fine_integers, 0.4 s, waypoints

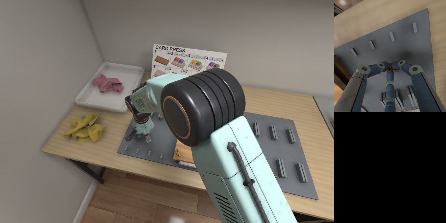R 378 415 67, -1 0 -100, 77 63 0, 12, tips 0 -13 147, 12 6 147, -14 8 147. Base. Camera 44 227 738, 60 14 -79, 23 -97 0
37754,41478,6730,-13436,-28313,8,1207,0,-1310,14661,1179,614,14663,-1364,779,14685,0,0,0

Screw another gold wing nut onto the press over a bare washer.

40018,36763,8166,-185,-31348,85,0,0,-572,14306,341,155,14229,-309,125,14144,-1,-1,0
